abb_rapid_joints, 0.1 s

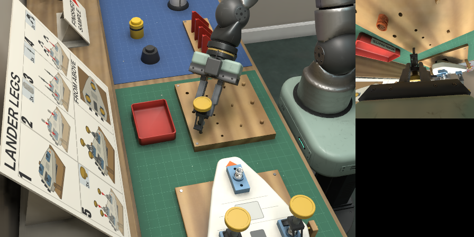R joints 87 33 101 139 -2 15 -47, 427 121 87, 41 58 -71, -82 57 0, 21. Torso joints 373. Camera 641 798 796, -15 -67 -72, -98 21 1
MoveAbsJ [87.2,33.4,101.4,139.1,-1.8,14.7,-47.2], vmax, fine, tool0;
g_MoveTo 21.1;
Set_torso [373.1];

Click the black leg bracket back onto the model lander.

MoveAbsJ [90.5,33.0,107.9,135.6,-1.0,21.0,-45.7], vmax, fine, tool0;
g_MoveTo 0.0;
